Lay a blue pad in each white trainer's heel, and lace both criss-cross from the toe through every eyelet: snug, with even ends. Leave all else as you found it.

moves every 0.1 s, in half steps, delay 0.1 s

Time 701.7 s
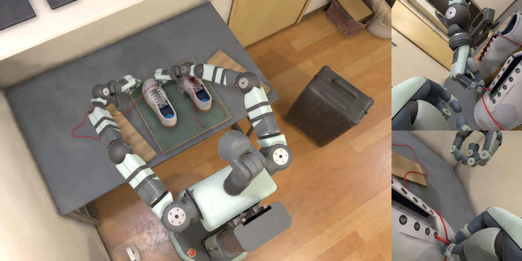C569 R480853437476597499405477520000t512535605i515542605m505537556r492535550e571781402 L457835422524595519434531432000t515470591i516452592m505464563r492466556e454791334

L504498495
Rt501507498i501494498
Rt501501499i500500499m500500503r500499502
Rt500494499i498507500m500500505r500499504
Rt500491500i498512501m500500505r500499505
Rt500491499i498511499m500500504
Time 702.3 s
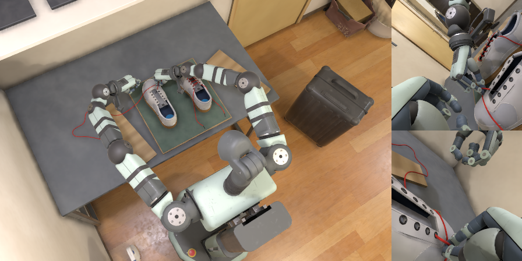C569 R480853437476597499405477520000t512533605i514545606m505537559r492534553e571781402 L457835422524595519434531432000t515470591i516452592m505464563r492466556e454791334

Rt500495500i499506500
Ri500501500
hold
R501494498i500499500
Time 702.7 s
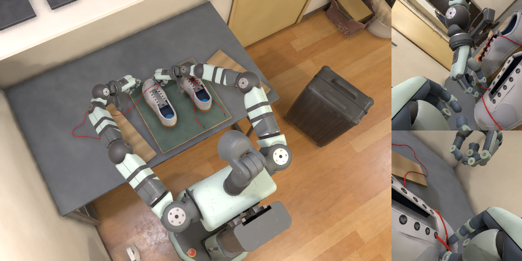C569 R480853437476597499405477520006t512526604i513553606m505537562r492534555e571781402 L457835422524595519434531432000t515470591i516452592m505464563r492466556e454791334

R504486498
R505476497
R505472497500502500500
R502474494501510498500
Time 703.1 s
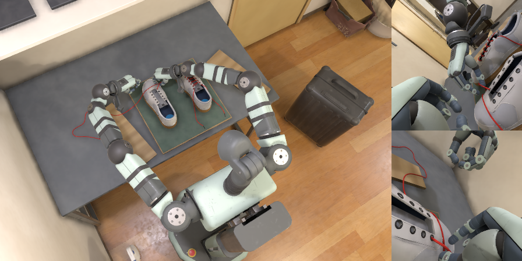C569 R480850437476597499405477520006t512526604i513552606m505537562r492534555e572780402 L457835422524595519434531432000t515470591i516452592m505464563r492466556e454791334

R499480489502520494500e498480493
R497486485502530491500e489476488
R497490482503536490500
R495492481505538488500
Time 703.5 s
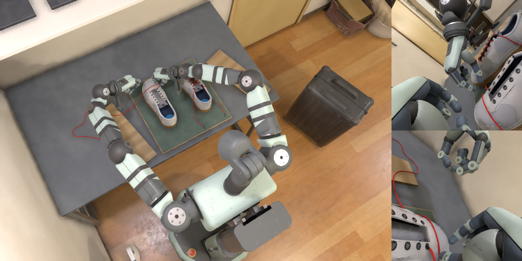C569 R480847435481598504408481535006t512526604i513552606m505537562r492534555e572774401 L457835422524595519434531432000t515470591i516452592m505464563r492466556e454791334

R494492479505538488500
R494494479503538490500
R494494479503536490500
R494494479503538487500
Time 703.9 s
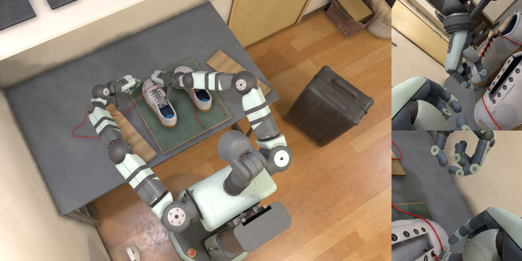C569 R479846431490599510420486558006t512526604i513552606m505537562r492534555e565769395 L456835422524595519434531432000t515470591i516452592m505464563r492466556e454791334

R494494479503538487500
R494494479503536490500
R496496483503536490500
R497500485503532490500
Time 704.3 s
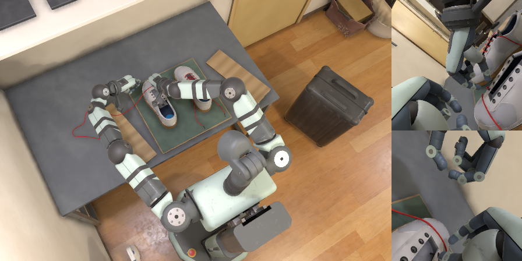C569 R477845428502599513437491577006t512526604i513552606m505537562r492534555e554767387 L456835422524595519434531432000t515470591i516452592m505464563r492466556e454791334

R497506487502520494500
R501510493501510496500
hold
R503500500500502500500
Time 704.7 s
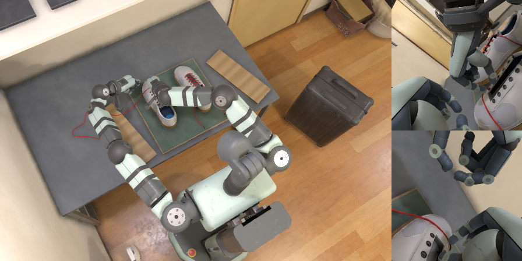C569 R477847426508599513447493585006t512526604i513552606m505537562r492534555e545770382 L456835422524595519434531432000t515470591i516452592m505464563r492466556e454791334

hold
hold
R504486498
R506474502497500503500
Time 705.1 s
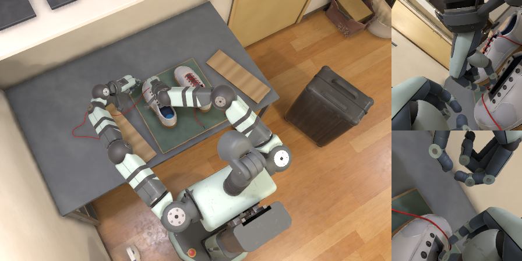C569 R476847426508599513448493585006t512526604i513552606m505537562r492534555e545770381 L456835422524595519434531432000t515470591i516452592m505464563r492466556e454791334

R514474509490502512500
R520486517482502522500
R526496522478504526500
R526502522476504526500
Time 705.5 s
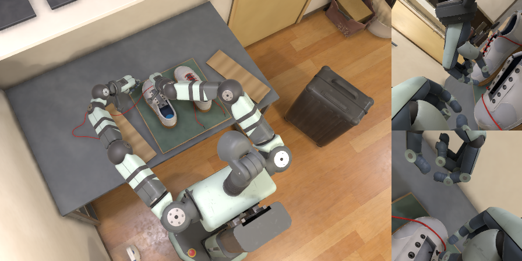C569 R478843428498600505450495586006t512526604i513552606m505537562r492534555e551767385 L456835422524595519434531432000t515470591i516452592m505464563r492466556e454791334

R526506522474504528500
R525508520476504529500
R526508522476504529500
R525506520476504529500e564538542
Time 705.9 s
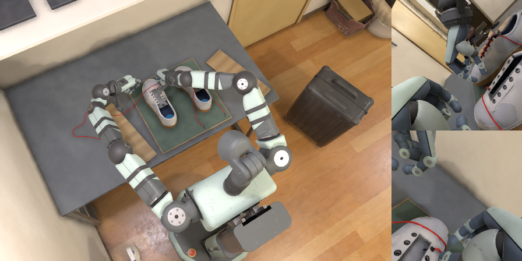C569 R483844432478597488453500588006t512526604i513552606m505537562r492534555e565769395 L456835422524595519434531432000t515470591i516452592m505464563r492466556e454791334

R525508520474502528500
R523508522476502526500
R525508520477504528500
R523508519477504528500
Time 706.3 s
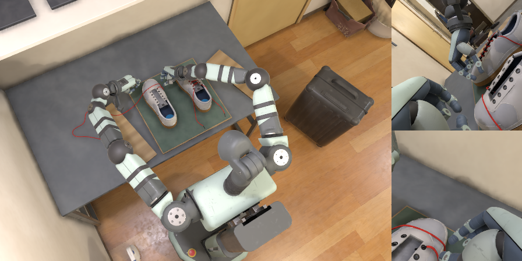C569 R486845436461589474454506589006t512526604i513552606m505537562r492534555e579776403 L457835422524595519434531432000t515470591i516452592m505464563r492466556e454791334

R523508519477504528500
R522506518478504526500
R518506512482502519500
R511502509490502512500
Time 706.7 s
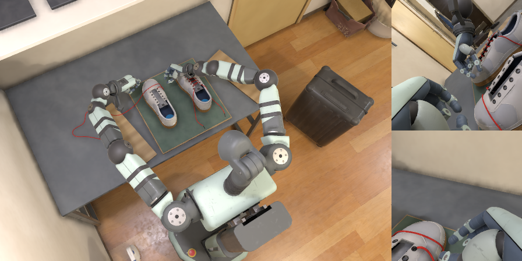C569 R491847440443572461455512589006t512526604i513552606m505537562r492534555e589784406 L457835422524595519434531432000t515470591i516452592m505464563r492466556e454791334

R503500503495502506500
hold
hold
hold
hold
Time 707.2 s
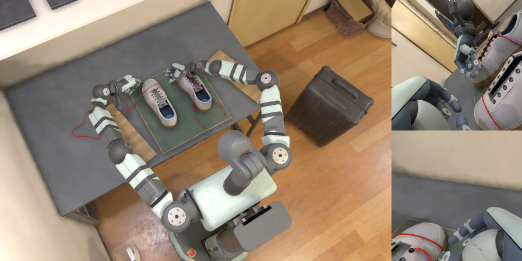C569 R491847441440569459455514588006t512526604i513552606m505537562r492534555e592787407 L457835422524595519434531432000t515470591i516452592m505464563r492466556e454791334

hold
R501498496
hold
R500498497
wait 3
Rt500497501i500505501
Rt500486502i499517502
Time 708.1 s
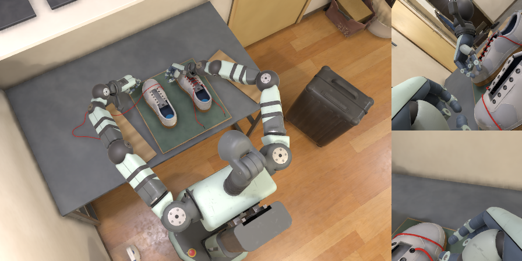C569 R491847441440569459455514588006t512526604i513552606m505537562r492534555e591786407 L457835422524595519434531432000t515470591i516452592m505464563r492466556e454791334

Rt500473501i499529500
Rt500468498i500530497
Rt501476497i501521496
hold
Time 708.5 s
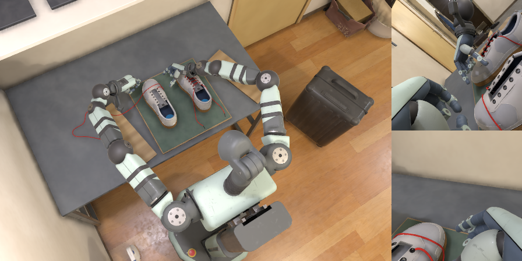C569 R491847441440569459455514588043t512503606i512579607m505537562r492534555e591786407 L457835422524595519434531432000t515470591i516452592m505464563r492466556e454791334

hold
hold
R500500497t500505501i500498501
R498502496t500508500i500495501
R495506493t500511496i500492501
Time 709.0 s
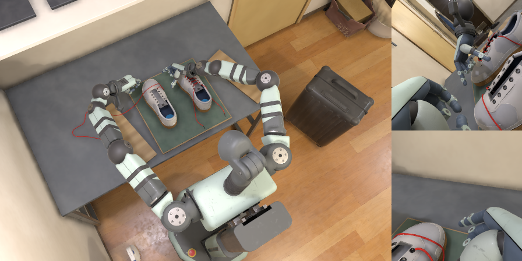C569 R491847441440569459455514588059t513491604i513589604m505537562r492534555e591786407 L457835422524595519434531432000t515470591i516452592m505464563r492466556e454791334

R492508491t500511490i500490496
R489512488t500510487i500491490
R486516489t500510490i500494489
R486516489t500510494i500495488
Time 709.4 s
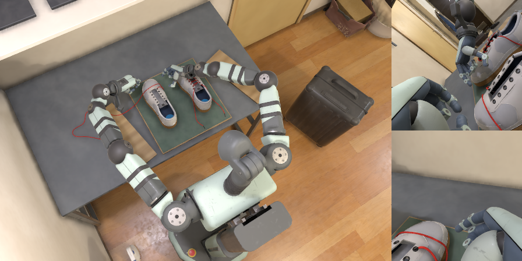C569 R489849439440569459455514588037t514506596i513574603m505537562r492534555e590788407 L457835422524595519434531432000t515470591i516452592m505464563r492466556e454791334

R487516487t500511498i500493494
R490512490t501510499i501491496
R494508492t501511500i501490499
R495504493i501490500
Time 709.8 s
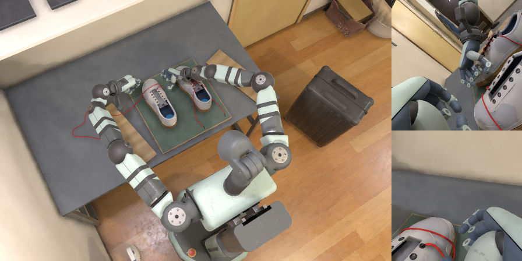C569 R486852437440569459455514588021t514518591i513566592m505537562r492534555e587789407 L457835422524595519434531432000t515470591i516452592m505464563r492466556e454791334

R497504495t500504500i501490500
R498502496t500502500i500495500
R498502496t500499500i500499500
R498502496t500496499i501497499m500500499r500500499
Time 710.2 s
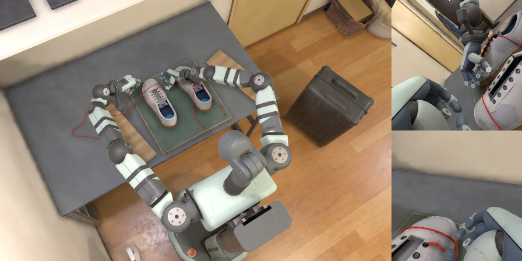C569 R486854437440569459455514588008t514525591i514556592m505537562r492534555e586790407 L457835422524595519434531432000t515470591i516452592m505464563r492466556e454791334

R498502496t500496500i500499500m500500501r500500501
R498502496t500501500i500498500
Rt500501500m499500500r500500501
R500500497t500503499i500497499m500500497r500500498
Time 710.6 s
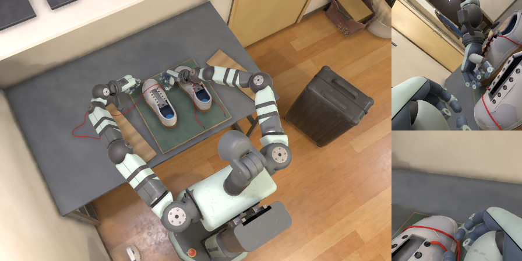C569 R485854436440569459455514588010t514523590i515554591m505537563r492534556e586791407 L457835422524595519434531432000t515470591i516452592m505464563r492466556e454791334

Rt500502500i500499500m500500499r500500499
Rt500501500i500499500
Rt500502499i500498499m500500499r500500499
Rt500499500i500501500m500500501r500500501
Rt500500501
Rt500500501
R503498500
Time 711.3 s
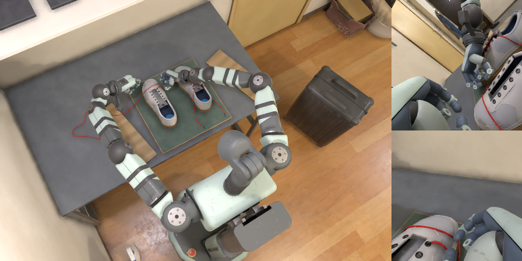C569 R485855436440569459455514588007t514525590i515553591m505537562r492534555e585791407 L457835422524595519434531432000t515470591i516452592m505464563r492466556e454791334

hold
hold
hold
R497502495
R492506491
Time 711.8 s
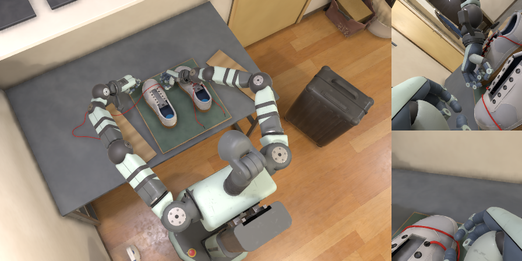C569 R485855436440569459455514588006t514526591i515553591m505537562r492534556e586791407 L457835422524595519434531432000t515470591i516452592m505464563r492466556e454791334

R489510488
R489510488
hold
R499502494
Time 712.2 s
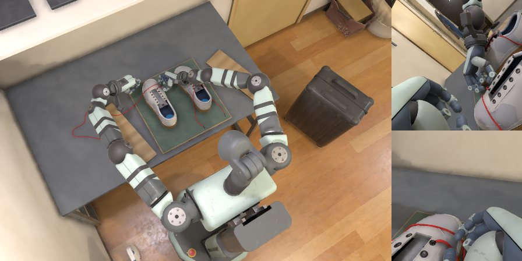C569 R483856435440569459455514588006t514526591i515553591m505537562r492534556e584792407 L457835422524595519434531432000t515470591i516452592m505464563r492466556e454791334

hold
hold
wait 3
R500500497
R498502496
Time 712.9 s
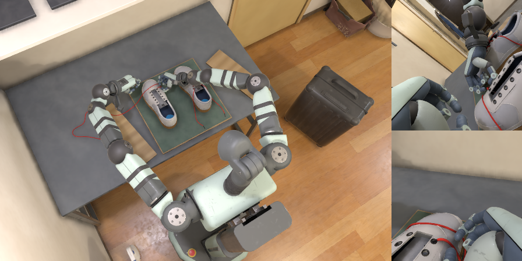C569 R482857434440569459455514588006t514526590i515553591m505537562r492534556e583792407 L457835422524595519434531432000t515470591i516452592m505464563r492466556e454791334

hold
hold
hold
hold
Rt500501500i500499500
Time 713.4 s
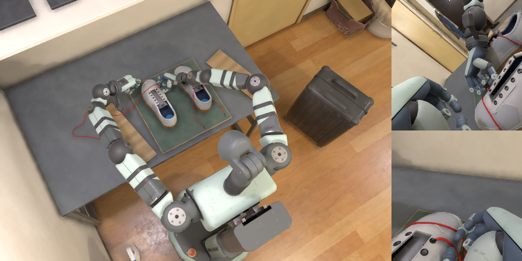C569 R482857434440569459455514588006t515526590i515553591m505537562r492534556e583792407 L457835422524595519434531432000t515470591i516452592m505464563r492466556e454791334

Rt500504500i500496500
hold
Rt500504500i501495500
Ri501495500
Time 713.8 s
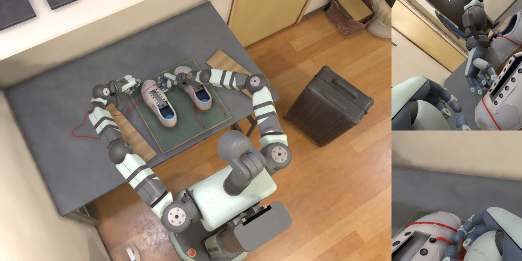C569 R482857434440569459455514588001t515530590i515550591m505537562r492534556e583792407 L457835422524595519434531432000t515470591i516452592m505464563r492466556e454791334

Rt500502500i501495500
Rt500502500i500495500
Rt500503500i500496500
Rt500504500
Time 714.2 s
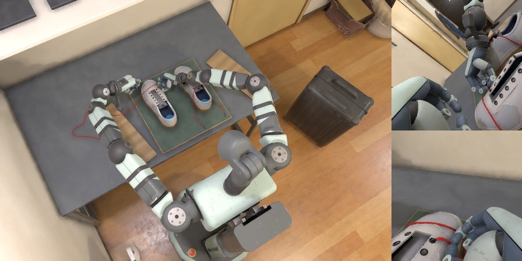C569 R482857434440569459455514588000t515532590i516544592m505537562r492534556e583792407 L457835422524595519434531432000t515470591i516452592m505464563r492466556e454791334

Rt500504500i500498500
Rt500504500i501495498
Rt500505499
Rt500503499i500497498
Rt501504497i501496497
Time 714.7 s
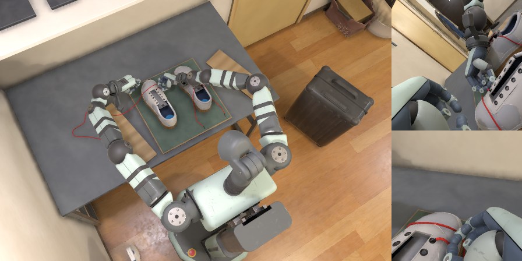C569 R482857434440569459455514588000t514534592i516543593m505537562r492534556e583792407 L457835422524595519434531432000t515470591i516452592m505464563r492466556e454791334

R501498498502498501500t501506496i501494496m500500498r500500498
R503496500503498500500t501508495i502492495m500500497
R504494501506496499500r500500497
R502492501514490499500m500500497
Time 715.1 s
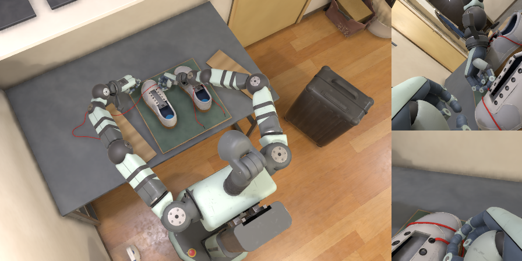C569 R482857434440569459454513588000t514534592i516543592m505537560r492534554e583792407 L457835422524595519434531432000t515470591i516452592m505464563r492466556e454791334

R498494499521484499500r500500498
R497492497527480499500m500500497r500500498
R497494497530478499500r500500498
R496492499530478499500m500500497r500500498
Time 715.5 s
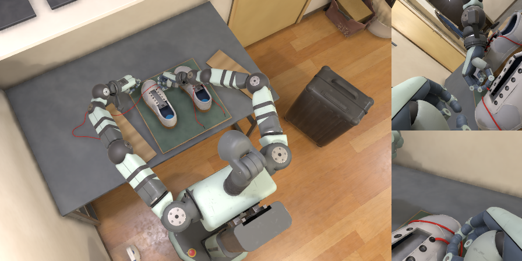C569 R482856435446576464444500583000t514534592i516543592m506537557r492534551e583791407 L457835422524595519434531432000t515470591i516452592m505464563r492466556e454791334

R494494498530478499500r500500498
R494494498531478500500m500500498r500500498
R497496497533478498500m500501498r500501498e493504499
R497494497530478499500
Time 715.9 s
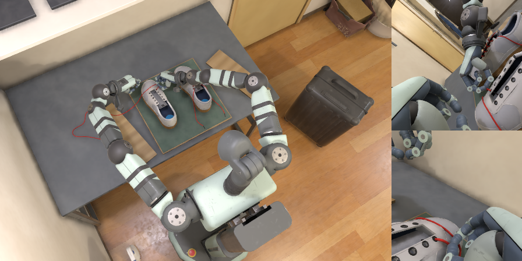C569 R481856435452583474432483571000t514534592i516543592m506537554r492534549e581789406 L457835422524595519434531432000t515470591i516452592m505464563r492466556e454791334

R497494497525480498500r500501499
R498496499521484499500r500501499
R500498497513490500500
R501498496506496499500r500501499
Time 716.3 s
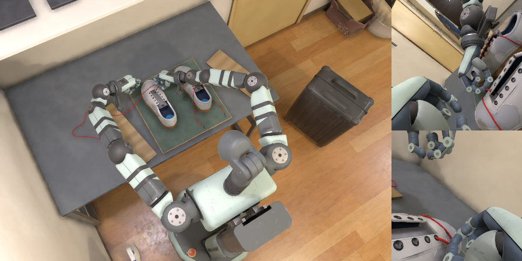C569 R480855435455588483423473558000t514534592i516543592m506538553r492535547e580788406 L457835422524595519434531432000t515470591i516452592m505464563r492466556e454791334

R501498498503498500500
R501498498
hold
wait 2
R499498494501498498500
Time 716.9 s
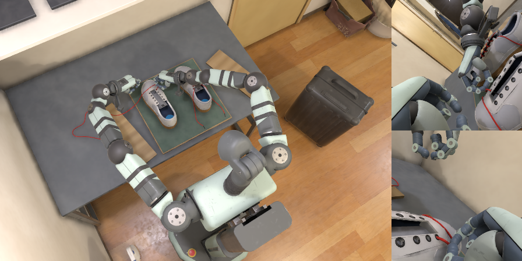C569 R480855435456588483422472556000t514534592i516543592m506538553r492536547e580788406 L457835422524595519434531432000t515470591i516452592m505464563r492466556e454791334

R498496490504498495500
R497494487507496495500
R499494489507496495500
hold
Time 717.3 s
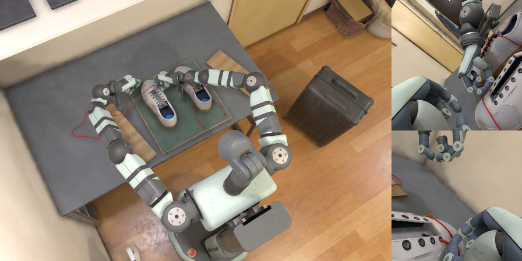C569 R480855434458590485421472554000t515534592i516543592m506538553r492536547e579787405 L457835422524595519434531432000t515470591i516452592m505464563r492466556e454791334

R500498497
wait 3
Rt501505496i501497496m500500502r500499502
Rt500498498i500504499m500497504r500499504
Rt500493499i499509500m500499508r500500506
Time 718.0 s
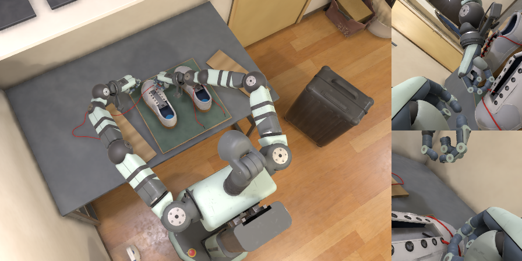C569 R479855433460590486420473553000t515534592i516543592m506538553r492536547e579786405 L457835422524595519434531432000t515470591i516452592m505464563r492466556e454791334

Rt500492500i499509501m500500507r500500506
Ri499506500m500501505r500499504
Rr500498503
Rt500499500r500499502
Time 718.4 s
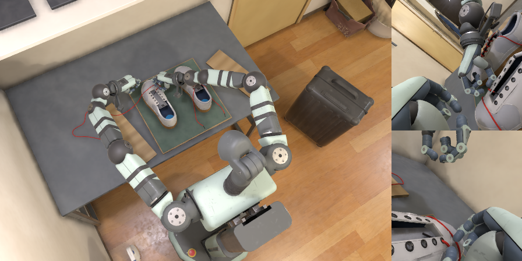C569 R479855433460590486420473553004t515527590i515552592m506537561r492535554e579786405 L457835422524595519434531432000t515470591i516452592m505464563r492466556e454791334

hold
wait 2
R504490498
R506482499
R507472498501502498500
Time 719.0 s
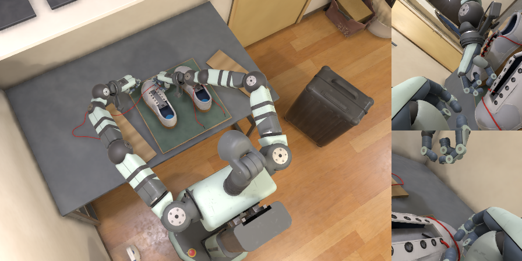C569 R480854433460590486420473553006t515526590i515552591m506537562r492534556e579786405 L457835422524595519434531432000t515470591i516452592m505464563r492466556e454791334

R505468497501504496500
R499464489503510490500
R491462480507516482500
R487460471511522478500
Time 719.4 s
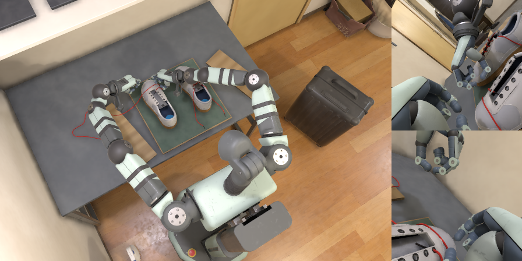C569 R480848433462592488421475556006t515526590i515552591m506537562r492534556e579780404 L457835423524595519434531432000t515470591i516452592m505464563r492466556e454791334

R486458470512524476500
R486458470510524475500
R488462474509524476500
R491470480507518482500
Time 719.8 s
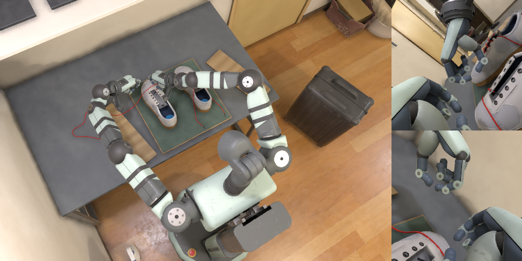C569 R477840427479598500428484568006t515526590i515552591m506537562r492534556e570768397 L457835422524595519434531432000t515470591i516452592m505464563r492466556e454791334

R494480485506512489500
R499490494504506495500
hold
hold
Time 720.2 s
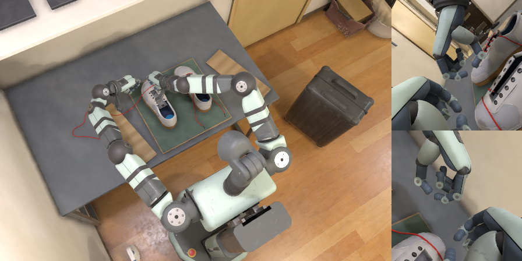C569 R476836425486599505433487573006t515526590i515552591m506537562r492534556e563763391 L456835422524595519434531432000t515470591i516452592m505464563r492466556e454791334

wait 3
Rt500500501i500501502
Rt500494507i498508509
Rt500482514i497522514
Rt501471512i498531510
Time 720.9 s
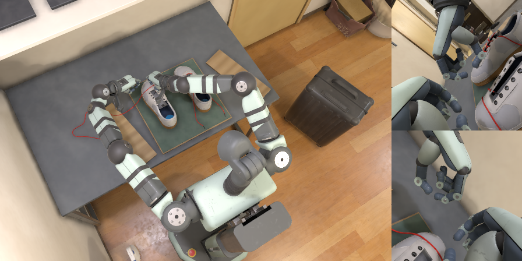C569 R476836425486599505433487573008t514525592i514555595m506537562r492534556e563763391 L456835422524595519434531432000t515470591i516452592m505464563r492466556e454791334

Rt499471506i500526503
Rt498480500i501515498
Rt498490498
Rt499496499
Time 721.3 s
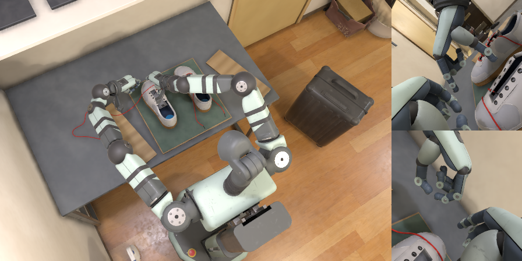C569 R476836425486599505433487573056t514493604i513587604m506537562r492534556e563763391 L456835422524595519434531432000t515470591i516452592m505464563r492466556e454791334

Ri500501500
hold
hold
hold
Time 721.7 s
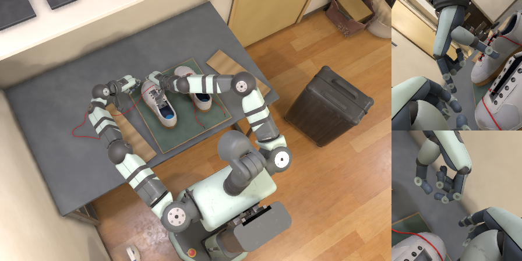C569 R476836425486599505433487573061t513489603i513590604m506537562r492534556e563763391 L456835422524595519434531432000t515470591i516452592m505464563r492466556e454791334

R501500498501502498500t500503501i500497501
R501502498501502496500t500507501i500493501
R501504498502506494500t500510501i500490501
R501508498504510493500t500511500i500490500
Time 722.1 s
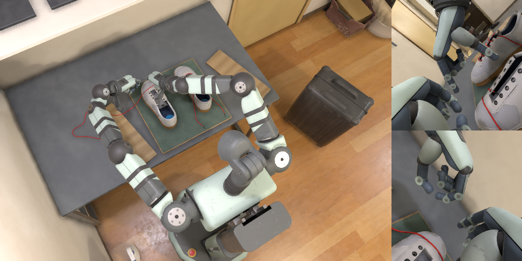C569 R476837425488599506433488573053t513494604i513584605m506537562r492534556e561763390 L457835422524595519434531432000t515470591i516452592m505464563r492466556e454791334

R501510496505512488500t500511500i500490500
R501512496504514485500t500511500i500490500
R500512497507516485500t500511500i500489500
R500514497507514485500t500511500i500489500
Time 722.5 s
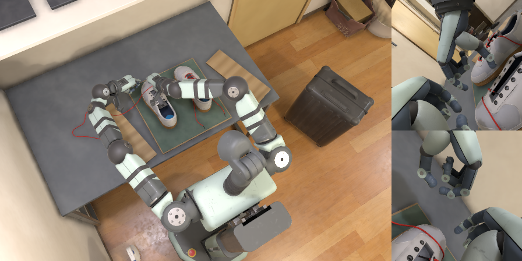C569 R476839425497600509439491579034t513507605i513571605m506537562r492534556e555764387 L456835422524595519434531432000t515470591i516452592m505464563r492466556e454791334

R501514498506512487500t500510500i500489500
R503514500505510491500t500509500i500489500
R503514500502506494500t500508500i500490500
R501512498503504497500t500508500i500496500
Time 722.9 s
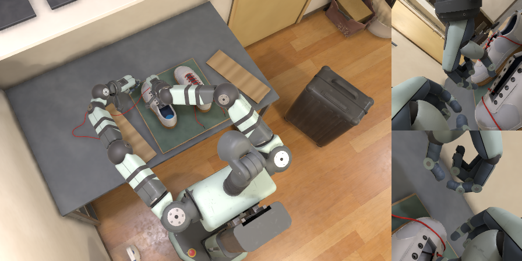C569 R476843425507599513445493583015t513519605i513558605m506537562r492534556e547767382 L456835422524595519434531432000t515470591i516452592m505464563r492466556e454791334

R503508500501502498500t500503500i500496500
R503506500t500504500
R504508498t500502499i500496499r500500499
R504508498t500507498i501492498m500500498r500500498
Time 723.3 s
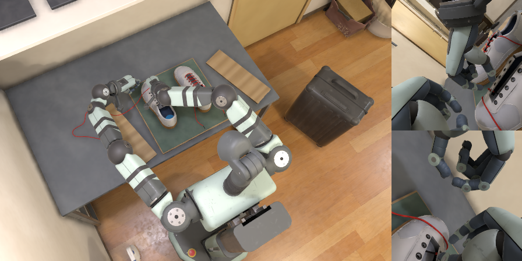C569 R476845425508599513446493584007t513525605i513553605m506537562r492534556e545769381 L456835422524595519434531432000t515470591i516452592m505464563r492466556e454791334

R504506498t500501500i500501500m499500500r500499500
R503504500t500503500i500498500r499500500
Rt501506499i501496499m500500498r500500498
R503500500t500499500i500501500m500500501r500500501
